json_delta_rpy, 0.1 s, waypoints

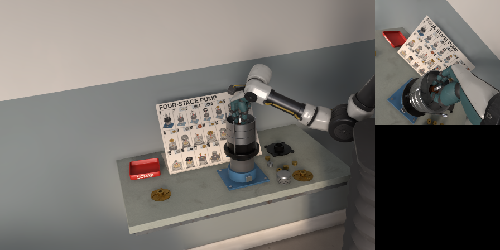R 516 -378 252, 0 0 -100, 69 -72 0, 15, tips 15 30 124, 23 60 126, 7 60 125, -10 40 62, -21 39 57. Base. Camera 259 943 880, 30 -85 -43, -95 -29 -9

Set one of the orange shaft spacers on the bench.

{"arm": {"position": {"x": 0.2, "y": 0.1, "z": 29.4}, "rotation": {"roll": 0.0, "pitch": -0.1, "yaw": 0.0}, "grip": 0.00, "thumb": {"thumb_x": 0.9, "thumb_y": 7.7, "thumb_z": -2.1}, "index": {"index_x": -0.8, "index_y": -4.3, "index_z": -1.0}, "middle": {"middle_x": -0.1, "middle_y": -3.1, "middle_z": -1.6}, "ring": {"ring_x": 0.0, "ring_y": 0.0, "ring_z": -3.9}, "little": {"little_x": 1.0, "little_y": 1.0, "little_z": -2.0}}, "base": {"forward": -0.1, "left": 0.5, "turn_left": 0.0}}
